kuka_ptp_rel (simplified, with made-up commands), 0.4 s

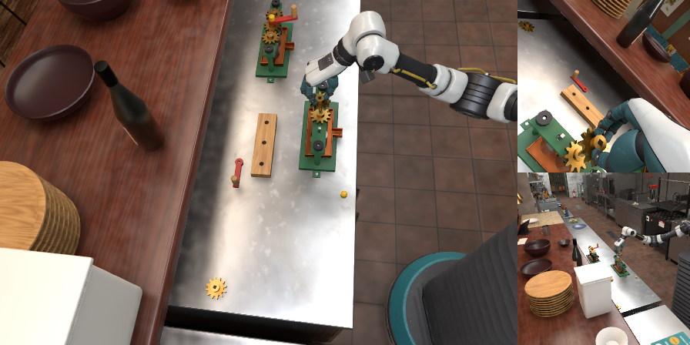R joints 37 46 85 47 -86 -6, 540 -506 210, 0 -1 -100, 100 5 0, 15, tips 14 30 124, 24 61 126, 6 60 125, -10 43 56, -22 42 51. Torso joints 410. Base. Camera 641 140 1078, 8 -45 -89, -99 4 -11

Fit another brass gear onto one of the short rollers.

PTP_REL {A1 -2.50, A2 3.18, A3 -7.43, A4 4.01, A5 6.80, A6 -6.05}
GRIP(0.4)
